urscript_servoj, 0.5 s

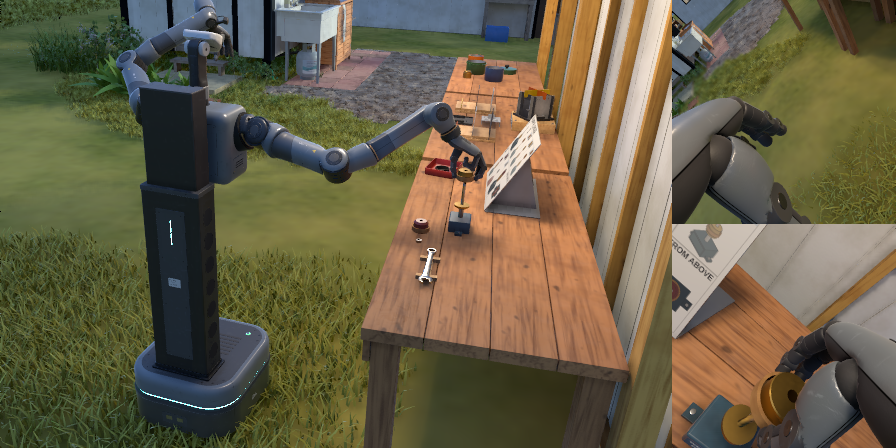R joints -29 72 67 69 42 -85 25, 158 -888 1037, -1 -1 -100, 18 -98 1, 50, tips 16 13 124, 26 79 125, 6 80 125, -13 42 57. L joints 98 70 -50 101 85 -99 52, 578 183 1253, 0 0 -100, -100 -1 0, 96, tips 17 13 122, 29 -106 123, 6 -107 125, -18 -107 121. Torso joints 567. Base. Camera -1837 -1077 1719, 87 27 -41, 31 -95 4
servoj([-0.5077, 1.2597, 1.1777, 1.2049, 0.7335, -1.4898, 0.4368]) # right
rq_move(122) # right
set_thumb([0.016, 0.013, 0.124]) # right
set_index([0.026, 0.079, 0.125]) # right
set_middle([0.006, 0.080, 0.125]) # right
set_ring([-0.013, 0.042, 0.057]) # right
servoj([1.7075, 1.2238, -0.8698, 1.7544, 1.4887, -1.7220, 0.9116]) # left
rq_move(0) # left
set_thumb([0.017, 0.013, 0.122]) # left
set_index([0.029, -0.106, 0.123]) # left
set_middle([0.006, -0.107, 0.125]) # left
set_ring([-0.018, -0.107, 0.121]) # left
set_torso([0.567])
set_base([0.000, 0.000, 0.0000])

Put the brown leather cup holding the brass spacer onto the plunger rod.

servoj([-0.5044, 1.2364, 1.1680, 1.2216, 0.7255, -1.4797, 0.4419]) # right
rq_move(162) # right
set_thumb([0.019, 0.032, 0.122]) # right
set_index([0.026, 0.069, 0.123]) # right
set_middle([0.006, 0.069, 0.122]) # right
set_base([0.000, 0.000, -0.0001])
